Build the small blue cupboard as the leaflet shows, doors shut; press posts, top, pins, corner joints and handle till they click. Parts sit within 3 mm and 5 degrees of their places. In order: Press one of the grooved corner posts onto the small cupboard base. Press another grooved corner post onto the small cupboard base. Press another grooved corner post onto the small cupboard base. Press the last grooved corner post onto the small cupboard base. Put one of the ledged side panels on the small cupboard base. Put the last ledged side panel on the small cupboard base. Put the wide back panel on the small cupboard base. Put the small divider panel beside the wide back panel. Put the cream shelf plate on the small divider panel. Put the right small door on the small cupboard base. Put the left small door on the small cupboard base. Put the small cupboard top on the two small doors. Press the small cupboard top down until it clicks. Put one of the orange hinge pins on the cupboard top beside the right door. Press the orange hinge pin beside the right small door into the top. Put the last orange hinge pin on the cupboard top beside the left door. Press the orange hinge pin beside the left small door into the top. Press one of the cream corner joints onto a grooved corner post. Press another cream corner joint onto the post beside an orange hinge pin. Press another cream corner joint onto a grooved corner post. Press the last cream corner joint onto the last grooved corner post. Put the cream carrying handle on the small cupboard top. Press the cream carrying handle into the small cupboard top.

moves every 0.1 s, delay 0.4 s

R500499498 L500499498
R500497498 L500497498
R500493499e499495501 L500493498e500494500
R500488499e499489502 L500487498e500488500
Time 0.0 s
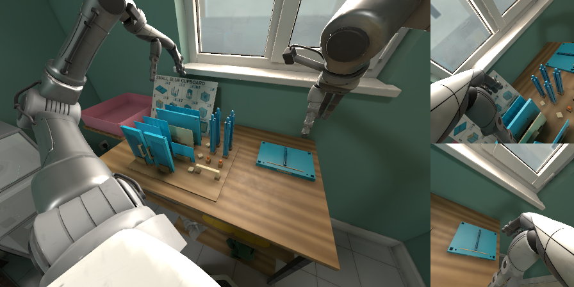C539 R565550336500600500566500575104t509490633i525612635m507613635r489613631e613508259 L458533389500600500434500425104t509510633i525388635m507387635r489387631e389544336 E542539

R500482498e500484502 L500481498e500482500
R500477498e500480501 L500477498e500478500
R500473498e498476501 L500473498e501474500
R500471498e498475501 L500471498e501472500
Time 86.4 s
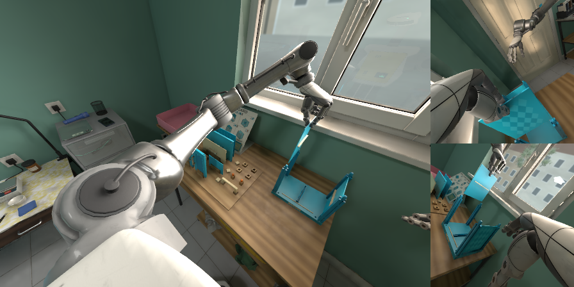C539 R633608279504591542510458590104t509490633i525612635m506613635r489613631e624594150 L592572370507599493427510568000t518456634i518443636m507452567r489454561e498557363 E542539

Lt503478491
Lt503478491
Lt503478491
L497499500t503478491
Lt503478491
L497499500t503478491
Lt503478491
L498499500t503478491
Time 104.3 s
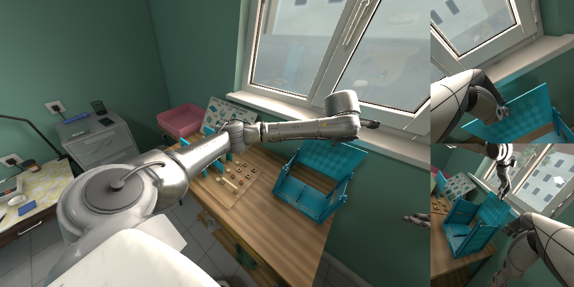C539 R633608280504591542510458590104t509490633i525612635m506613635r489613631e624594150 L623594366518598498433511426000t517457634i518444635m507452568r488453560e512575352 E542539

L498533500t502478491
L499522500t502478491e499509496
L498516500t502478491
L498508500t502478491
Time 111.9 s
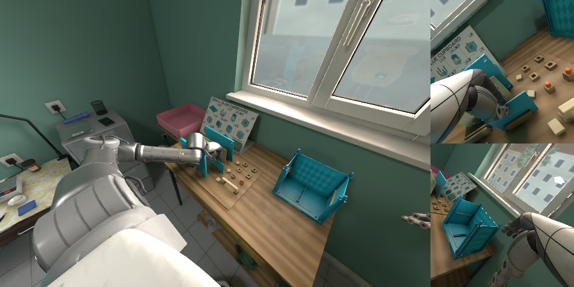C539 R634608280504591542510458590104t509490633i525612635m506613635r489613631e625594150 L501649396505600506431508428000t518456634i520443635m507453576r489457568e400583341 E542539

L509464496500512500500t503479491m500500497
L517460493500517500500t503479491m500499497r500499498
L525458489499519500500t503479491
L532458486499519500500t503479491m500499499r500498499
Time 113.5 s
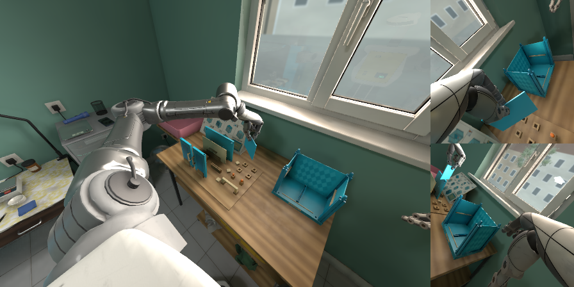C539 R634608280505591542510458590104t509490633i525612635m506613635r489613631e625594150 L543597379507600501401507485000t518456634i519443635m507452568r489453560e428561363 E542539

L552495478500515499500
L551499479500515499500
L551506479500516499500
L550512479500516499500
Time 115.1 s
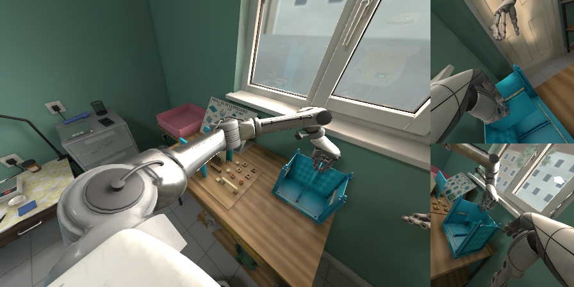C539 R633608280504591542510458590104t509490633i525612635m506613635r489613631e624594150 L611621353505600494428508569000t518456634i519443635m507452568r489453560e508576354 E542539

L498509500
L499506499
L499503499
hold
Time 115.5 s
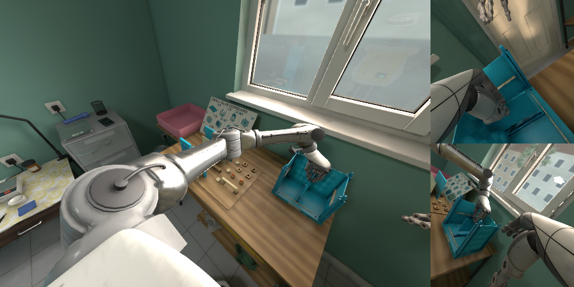C539 R633608279504591542510458590104t509490633i525612635m506613635r489613631e624594150 L611638353505600495428507569000t518456634i519443635m507452568r489453560e509583351 E542539

L498499500
hold
L498499500
hold
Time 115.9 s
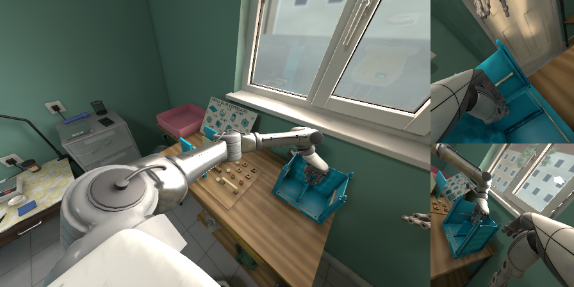C539 R633608279504591542510458590104t509490633i525612635m506613635r489613631e624594150 L612641353505600495428507569000t518456634i519443635m507452568r489453560e509584350 E542539

hold
hold
hold
L497499500
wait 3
L499499499
L498500498
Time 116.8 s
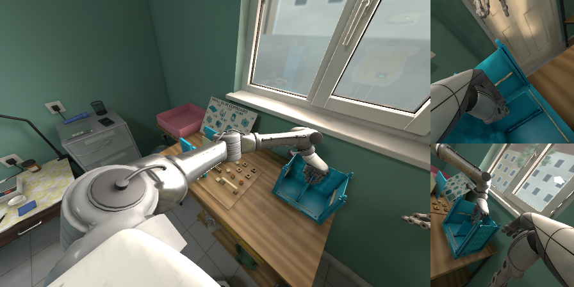C539 R633608280504591542510458590104t509490633i525612635m506613635r489613631e624594150 L611641353505600495428507569000t518456634i519443635m507452568r489453560e509584350 E542539

L498501498
L498502498
L498502499
L498504500499500500500
L498505501498500500500
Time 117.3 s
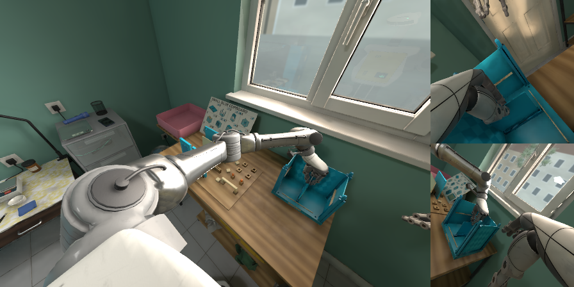C539 R633608280504591542510458590104t509490633i525612635m506613635r489613631e624594150 L611642352505600495428507569000t518456634i519443635m507452568r489453560e509585350 E542539

L498506501498500499500
L498506501498500499500
L498506501
hold
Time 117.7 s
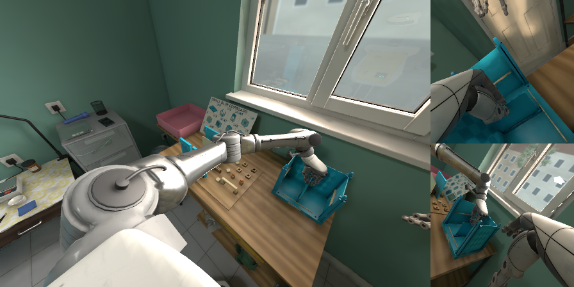C539 R633608280504591542510458590104t509490633i525612635m506613635r489613631e624594150 L611643352505600494428508569000t518456634i519443635m507452568r489453560e509585350 E542539

hold
hold
Lt504484494i502515493
Lt501495498i500505498
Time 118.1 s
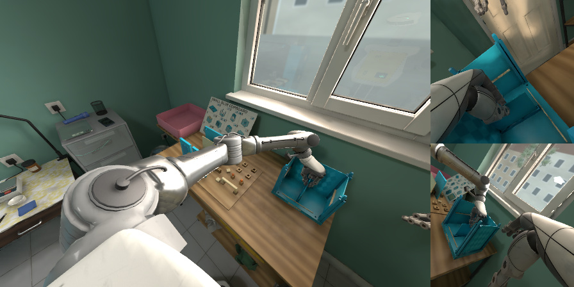C539 R633608280504591542510458590104t509490633i525612635m506613635r489613631e624594150 L611646353506599492428510569000t518456634i519443635m507452568r489453560e510587348 E542539

Lt500501500i501500500
Li501500500
Li500499500
Lt500500499
Lt500503500i500497500
Lt499507500i499494500m500501503r500501503
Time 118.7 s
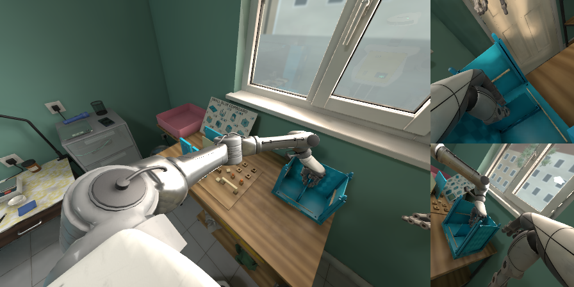C539 R633608280504591542510458590104t509490633i525612635m506613635r489613631e624594150 L611646353506599492428510569000t517458634i519441635m507452568r489453560e510587348 E542539

Li499494500m500502505r500503506
Lm500501507r500503507
Lr500502507
Li499500500
Lm500500502r500500503
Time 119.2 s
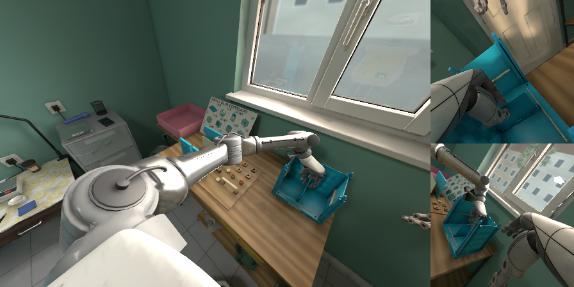C539 R633608280504591542510458590104t509490633i525612635m506613635r489613631e624594150 L611646353506599492428510569002t516463634i518437635m507452570r489454562e510587348 E542539

Lm500500502
Lm500500502
Rt500501500i500498500m500498500r500498500 Lm500500502
Rt501505501i500495501m500495500r500495500 L498492499m500500502
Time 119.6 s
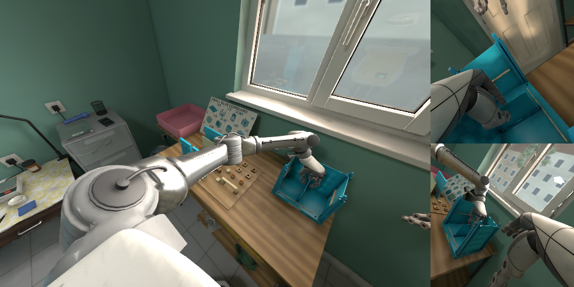C539 R633608280504591542510458590104t509490633i525612635m506613635r489613631e624594150 L611646353506599492428510569005t516465634i517434635m507453577r489457571e510587348 E542539

Rt501508500i500493500m500492500r500492500 L498481499m500500502
Rt502510500i500491500m500490500r500490500 L499465500
Rt502510500i500490500m500489500r500490500 L498453501500498500500e496478512
Rt502510500i500490500m500489500r500490500 L493450504499492500500
Rt502510500i500490500m500490500r500490500 L485455508497485500500
Rt502510500i500490500m500490500r500489500 L475461514496481500500
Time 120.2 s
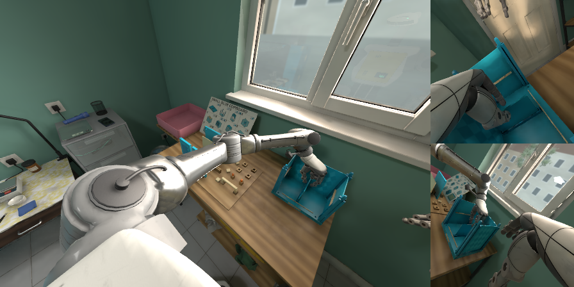C539 R633608280504591542510458590092t510497634i525605636m506606635r489606631e624594150 L611642353506600492428510569005t516465634i517434635m507453580r489457571e509586349 E542539

Rt502510500i500490500m500490500r500489500 L467467519496481500500
Rt502510501i500490500m500489500r500489500 L460474525496482499500
Rt502510501i500489500m500489500r500490500 L456479528496482499500
Rt501509500i500489500m500489500r500490500 L452485530496483500500e447495513
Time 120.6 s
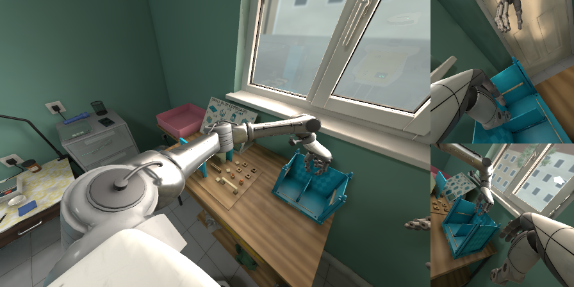C539 R633608280504591542510458590065t512510634i525591636m506592635r489592631e624594150 L608623355507599491419511557005t516465634i517434635m507453580r489457571e502579356 E542539

Rt502509500i500489500m500490500r500490500 L451489530496485500500e448495509
Rt501509500i500494500m500495500r500495500 L450493531497486500500e449495506
Rt501503500i500496500m500496500r500495500 L450497530497486500500e452495503
Rt501503500i500498500 L450500531498487500500
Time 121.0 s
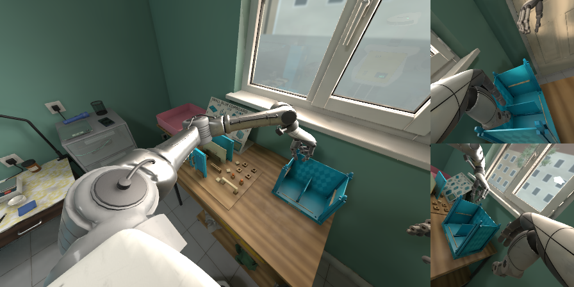C539 R633608279504591542510458590038t514523635i525578636m506578635r489578631e624594150 L592613365511599489407514534005t516465634i517434635m507453580r489457571e481577364 E542539

Rt500505498i500495498m500497499 L450502531498487500500
Rt500501500i500499500m500499500 L451503530497488500500
Rt500502500i500499500m500499500 L451504530497488500500
Rt500507498i499497499m500498499 L452505530498488500500
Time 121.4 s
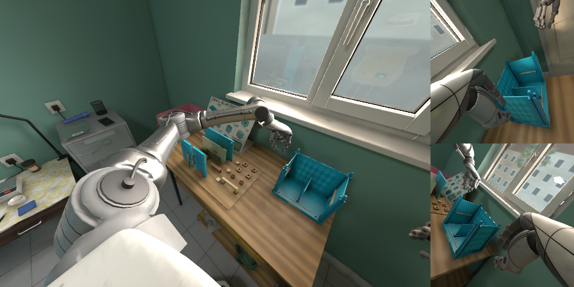C539 R634608279504591542510458590022t515531634i525569636m506569635r489570631e624594150 L572610377514598487402515513005t516465634i517434635m507453580r489457571e459575367 E542539

Rt500500501i500501500m501500500 L451507530498487500500
Rt500497501m500501501 L452508529498487500500
Rm500501501 L452508529498487500500
L452509529498487501500e471490490
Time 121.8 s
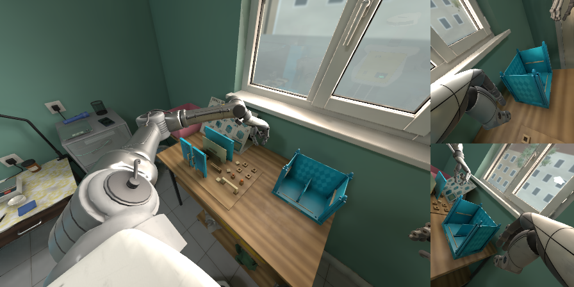C539 R634608280504591542510458590016t516534634i525566635m506568635r489568631e624594150 L552612390516598487401516495005t516465634i517434635m507453580r489457571e440573365 E542539

L452510529497487501500e472489489
L452509529497486500500e476490490
L452509529498485500500
L452510529498483500500
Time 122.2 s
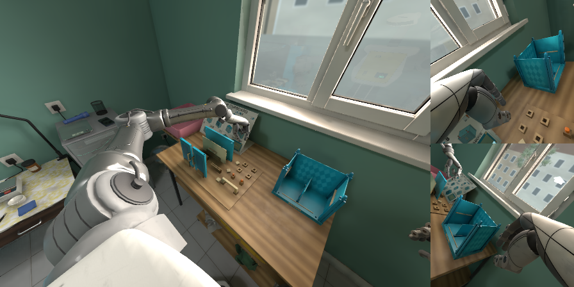C539 R634608280504591542510458590018t516533634i525568635m507568636r489568631e625594150 L533615402519597487404516477005t516465634i517434635m507453580r489457571e425570360 E542539

L454510528497482500500
L461509524497481500500
L468509519497481500500
L478514512497482500500
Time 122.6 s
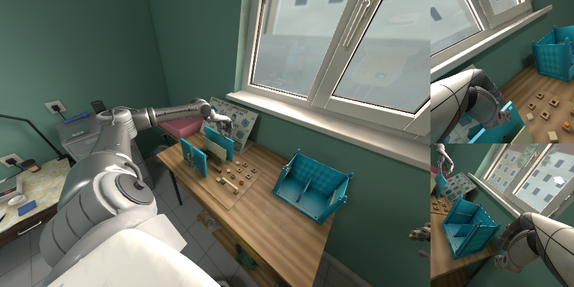C539 R634608280504591542510458590018t516533634i525568635m507568636r489568631e625594150 L514620414522597487411515457005t516465634i517434635m507453580r489457571e414566356 E542539

L486519506498485500500
L495522501499491500500
L499523499
L500517499
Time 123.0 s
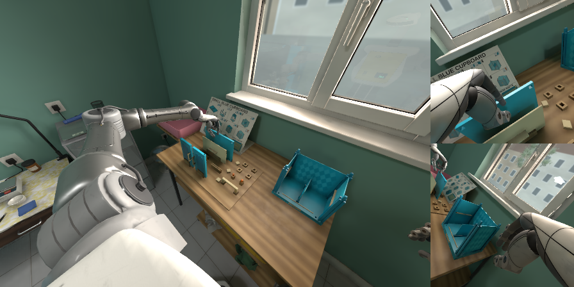C539 R634608280504591542510458590018t516533634i525568635m507568636r489568631e625594150 L498624424526596489426512434005t516465634i517434635m507453580r489457571e407563352 E542539

L500510499e503506501
L500504499e503501502
hold
hold
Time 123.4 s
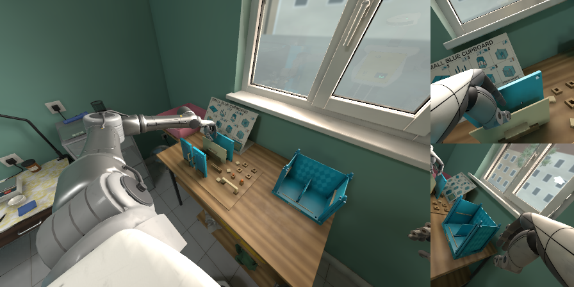C539 R634608280504591542510458590018t516533634i525568635m507568636r489568631e625594150 L496633426527596490433511426005t516465634i517434635m507453580r489457571e406566350 E542539

hold
hold
hold
L501498498
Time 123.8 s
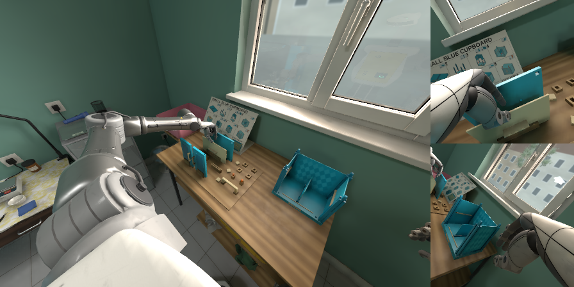C539 R634608280504591542510458590018t516533634i525568635m507568636r489568631e625594150 L496635426527596490433511426005t516465634i517434635m507453580r489457571e406567351 E542539

hold
hold
L500499498
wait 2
L500505499
L499512499
L499516499500499501500
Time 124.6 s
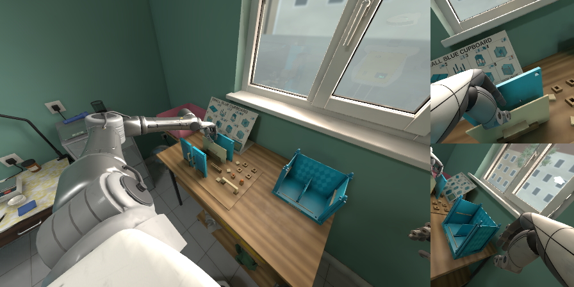C539 R634608280504591542510458590018t516533634i525568635m507568636r489568631e625594150 L497635425527596490433511426005t516465634i517434635m507453580r489457571e406567351 E542539

L499514500t500499500i500501500
L500509499t501496500i501505500
L500504498
Lt501496500i501505500
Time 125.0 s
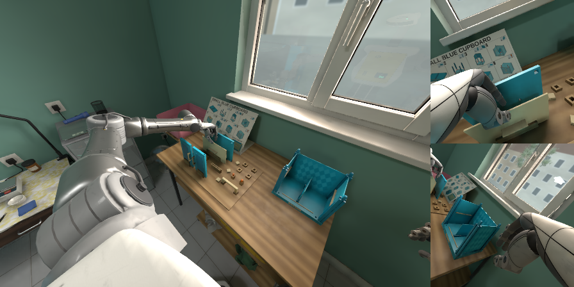C539 R634608280504591542510458590018t516533634i525568635m507568636r489568631e625594150 L497637425527596490433511426005t516465634i517434635m507453580r489457571e407569351 E542539

Lt500497500i500505500
Lt500497500i500505500
Lt500497501i500505500
Lt500496499i501505498
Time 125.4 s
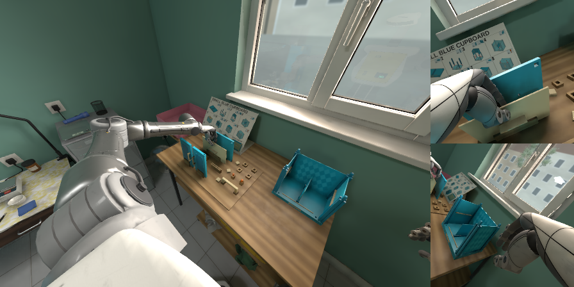C539 R634608280504591542510458590018t516533634i525568635m507568636r489568631e625594150 L497642425526596490434510426000t517462634i518438636m507453580r489457571e408571351 E542539

L500499499t501488495i502513494m500500497r500500498
R500499499501501500500 L500498499t502479491i504519491r500500497
R499499501503500499500 L500491499t502477490i504520489m500500496r500500497
R497497504506500498500 L500482499t502478491i504521490m500500497r500500497
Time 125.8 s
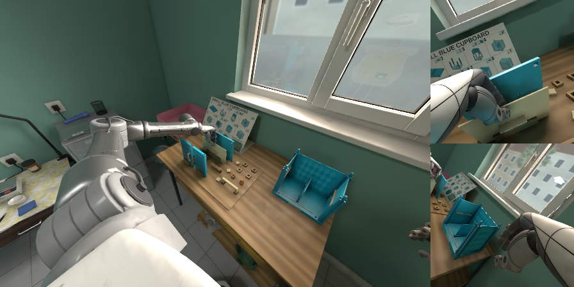C539 R634608280504591542510458590018t516533634i525568635m507568636r489568631e625594150 L497642425526596490434510426000t517460635i517442636m507453580r489457571e408571351 E542539

R491492516510499498500 L500470499t502478491m500500497r500500497
R485487530514498497500 L500462498t502479491i504522490m500500497r500500497
R481483542514498497500 L500456499t502479492m500500497r500499497
R480482546513499497500 L502455499499499500500t502479492m500500497r500499497
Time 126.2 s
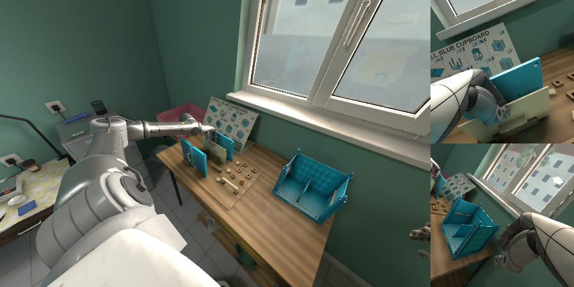C539 R634608280505590543510456589018t516533634i525568635m507568636r489568631e624595150 L497641425526596490434510426000t517458634i518444635m507453577r489457568e407571350 E542539

R479481548511499498500 L507451496497496501500t502479492m500500497r500499497
R479481548511499498500 L514448493496493502500t502479491m500500497
R479480547510499498500 L524449489495492502500t502479491m500499498r500499498
R480480546510499498500 L532455486495492502500t502479491m500499498
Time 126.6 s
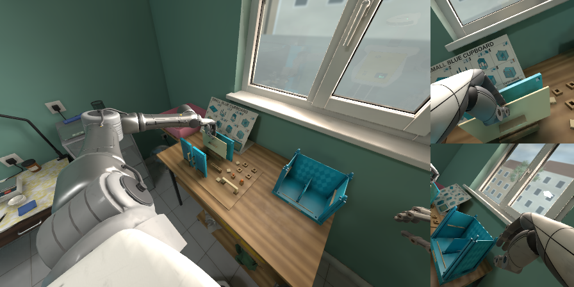C539 R629603292507581558507442581018t516533634i525568635m507568636r489568631e621608161 L497627425526596491434511426000t517458634i518443635m507453573r489456564e405563351 E542539

R480480547510499498500 L538460483495493502500t502479491m500499499r500498499
R479481548510499498500 L542465481496493502500t502479492m500499499
R479481547510499498500 L544469480496493502500t502479492
R479481547510499498500 L546472479496494502500t502479492e537503519
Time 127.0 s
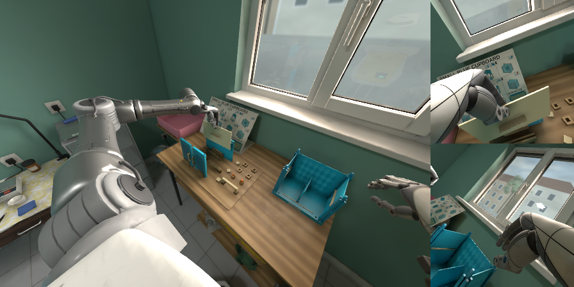C539 R620595312508572569504431572018t516533634i525568635m507568636r489568631e617621184 L502608423525596488440505420000t517457634i518443635m507453569r489455561e406554352 E542539

R480480547511499497500 L548475478496494502500t502479491
R480481547511499497500 L549477478496494502500t502479491
R481482545513499497500 L549480478497494501500t502479491
R482483542514499497500 L549481478497494501500t502479491
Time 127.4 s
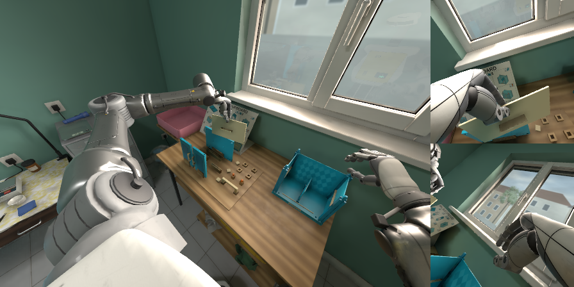C539 R612587333509562578501422562018t516533634i525568635m507568636r489568631e610626207 L518594416524596484449499414000t517457634i518443635m507451568r489453560e416555357 E542539

R487488530513499498500 L550483477497494502500t502479491
R492493516511499498500 L550483477497494502500t502479491
R498498505508499499500 L551484476497495501500t502479491
L551485476496494501500t502479491
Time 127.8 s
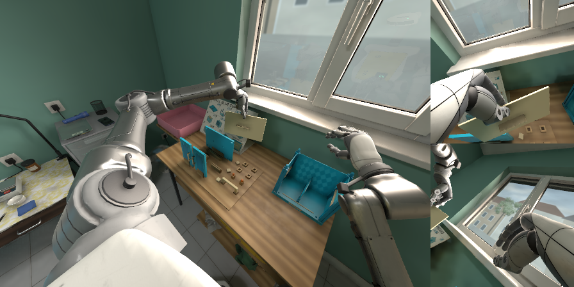C539 R603578353509549586496413550018t516533634i525568635m507568636r489568631e600627227 L538584408523595481457492410000t517457634i518443635m507451568r489453560e433555364 E542539

R501499498502500500500 L551486477496494502500t501479491
L550486478497493502500t501479491e558490497
R500499499 L550486478497493502500t501479491e557488493
L550486477496492502500t501479491e558488489
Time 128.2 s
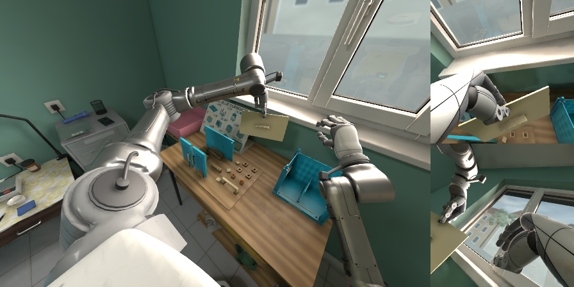C539 R599575363509536593493407536018t516533634i525568635m507568636r489568631e591629235 L559578399523595478465487407000t517457634i518443635m507451568r489453560e454556368 E542539

L549487477495491502500t501479491e560487486
L546488479495490503500t501479491
L534489484495491502500t501479491
L520493489496492502500t501479491
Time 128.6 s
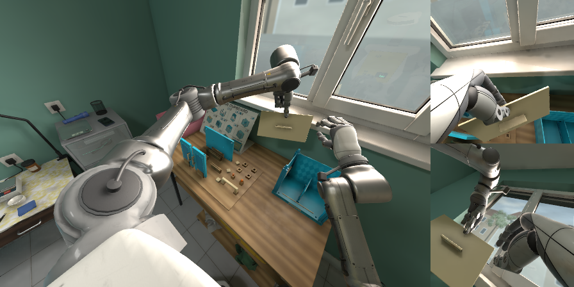C539 R599575363509534593493407535018t516533634i525568635m507568636r489568631e589629235 L579573391522594475475481405000t517457634i518443635m507451568r489453560e477552368 E542539

L508495495498495501500t501479491
L503497498499497500500t501479491
Lt501479491
L499499499500499500500t501479491
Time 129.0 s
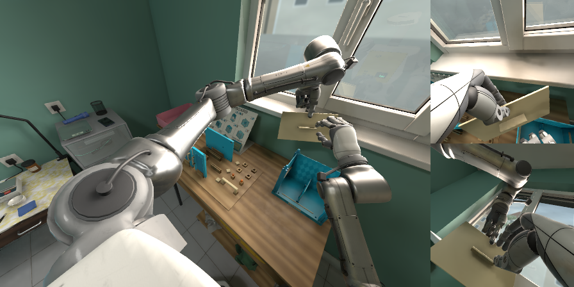C539 R599575363509534594493407535018t516533634i525568635m507568636r489568631e589629235 L597569383522593470488472405000t517457634i518443635m507451568r489453560e499547362 E542539

Lt501479491
Lt501479491
Lt501479491
Lt501479491
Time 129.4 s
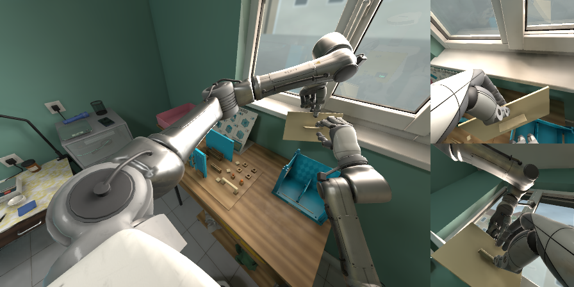C539 R599575363509534594493407535018t516533634i525568635m507568636r489568631e589629235 L600568382523592469493470405000t517457634i518443635m507451568r489453560e503546360 E542539

R499499499 Lt501479491
Lt501479491
Lt501479491
Lt501479491
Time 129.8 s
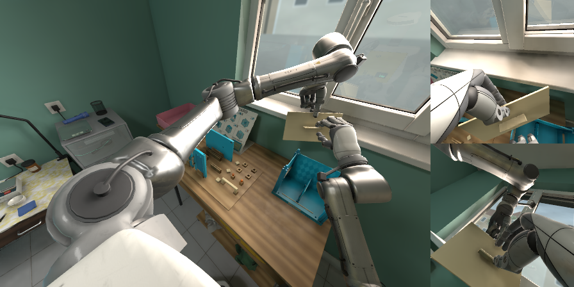C539 R599575363509534594493407535018t516533634i525568635m507568636r489568631e589629235 L600568382523592469494470405000t517457634i518443635m507451568r489453560e503546360 E542539

R499498499 Lt501479491
Lt501479491
R499500501501500499500 Lt501479491
R500504506503500498500 Lt501479491
R500507511504501498500 Lt501479491
R501508515504501499500 Lt501479491
R501507516 Lt501479491
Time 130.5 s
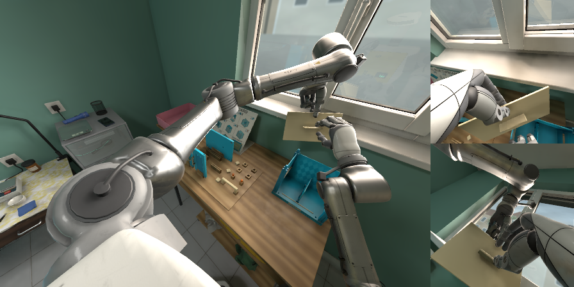C539 R599575363509534594493407535018t516533634i525568635m507568636r489568631e589629235 L600568382523592469494470405000t517457634i518443635m507451568r489453560e503546360 E542539

R501505514 Lt501479491
R500503510t501504500i500497500m500496500r500496500 L500498498t501479491
R500501505t501506500i500495500m500494500r500495500 Lt501479491
Rm500494500r500495500 Lt501479491
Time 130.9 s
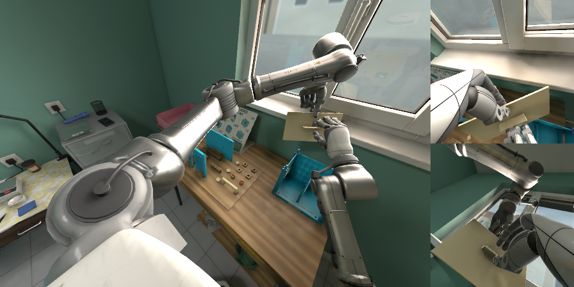C539 R599578368510529595491405530018t516533634i525568635m507568636r489568631e586630238 L600568382523592469494470405000t517457634i518443635m507451568r489453560e503546360 E542539

Rt501505500i500495500m500494500r500495500 Lt501479491
Rt501504500i500495500m500494500r500495500 Lt501479491
Rt500500499i500495500m500494500r500495500 Lt501479491
Rt500499500i500495500r500495500 Lt501479491
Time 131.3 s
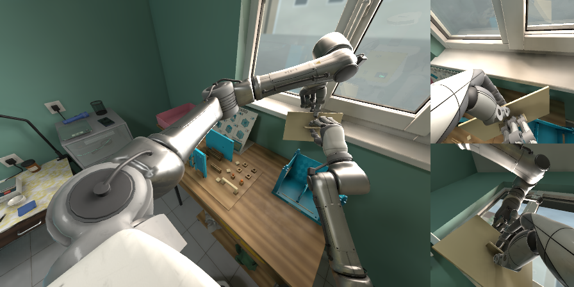C539 R599579373510529595491405530010t516537634i525564635m507563636r489564631e584628241 L600568382523592469494470405000t517457634i518443635m507451568r489453560e503546360 E542539

Rt501507498i499497499m500498498r500494500 Lt501479491
Rt502519494i498493497m500496497 Lt501479491
Rt503528489i498488494m499493496 Lt500489496i502512496
Rt503529488i498486494m499492496r500494497 L499498499t500501500i500501500
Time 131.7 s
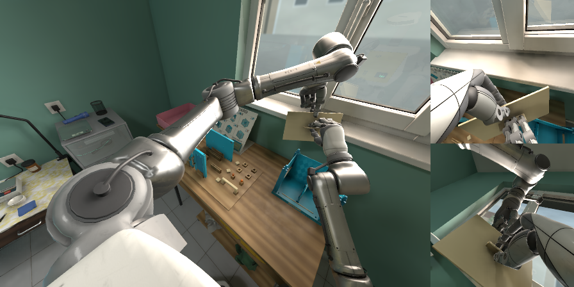C539 R599579373510529595491405530003t517539634i525559636m507557636r489558632e584628241 L600568382523592469494470405000t517457634i518443635m507451568r489453560e503545360 E542539

Rt503528488m499491496 Li500499500
Rt503528488i497486494 L499498498
Rt503528488 Lt500500499
Rt503528488 Li500499500
